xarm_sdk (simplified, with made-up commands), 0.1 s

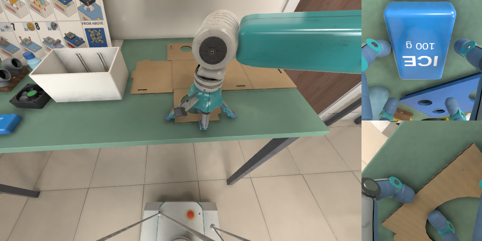R 389 -55 -1, 1 1 -100, 100 5 1, 25, tips 0 -19 111, 92 0 112, 0 20 111, -93 0 111. L 442 651 36, 21 28 -94, -96 -12 -25, 92, tips 0 54 123, 52 0 123, 0 -52 123, -52 0 123. Base. Head 0 54. Camera 149 0 323, 58 0 -81, 0 -100 0
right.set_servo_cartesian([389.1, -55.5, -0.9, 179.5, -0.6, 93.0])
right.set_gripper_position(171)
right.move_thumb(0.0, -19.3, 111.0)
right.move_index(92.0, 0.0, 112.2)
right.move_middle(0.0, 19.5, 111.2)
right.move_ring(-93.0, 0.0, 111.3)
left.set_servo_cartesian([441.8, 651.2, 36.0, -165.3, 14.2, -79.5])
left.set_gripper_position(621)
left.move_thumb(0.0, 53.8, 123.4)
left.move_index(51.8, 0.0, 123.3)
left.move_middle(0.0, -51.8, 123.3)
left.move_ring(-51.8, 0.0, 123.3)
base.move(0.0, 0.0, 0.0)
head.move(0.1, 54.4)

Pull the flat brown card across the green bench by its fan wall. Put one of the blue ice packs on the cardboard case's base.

right.set_servo_cartesian([388.8, -57.0, -4.0, 179.6, -0.6, 93.0])
right.set_gripper_position(62)
right.move_thumb(0.0, -16.9, 110.7)
right.move_index(95.9, 0.0, 107.9)
right.move_middle(0.0, 16.2, 110.4)
right.move_ring(-95.8, 0.0, 108.4)
left.set_servo_cartesian([442.5, 652.4, 35.9, -165.3, 14.1, -79.6])
left.set_gripper_position(498)
left.move_thumb(0.0, 45.2, 123.5)
left.move_index(40.2, 0.0, 123.4)
left.move_middle(0.0, -40.2, 123.4)
left.move_ring(-40.2, 0.0, 123.4)
base.move(0.1, 0.0, 0.0)
